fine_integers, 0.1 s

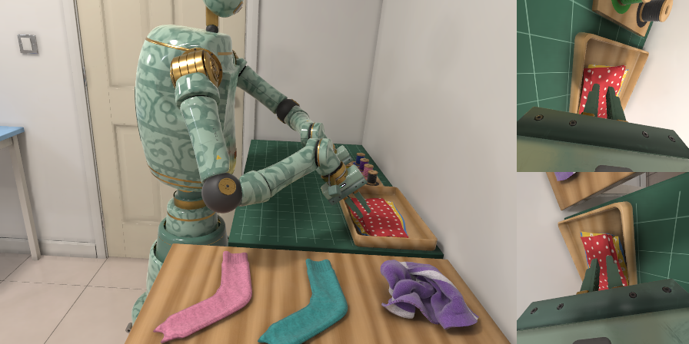R 533 -259 68, 65 0 -76, -76 -1 -65, 14. L 532 -72 65, 64 0 -77, 77 0 64, 14. Base. Camera 270 -1186 521, -3 93 -36, 100 5 4
53349,-25858,6759,-18176,18072,-6668,1403,53229,-7162,6492,18129,18202,6616,1407,0,0,0

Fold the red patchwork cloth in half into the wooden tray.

52485,-25862,8102,-18171,18062,-6685,1403,52266,-7178,7737,18113,18217,6634,1407,-9,-1,0
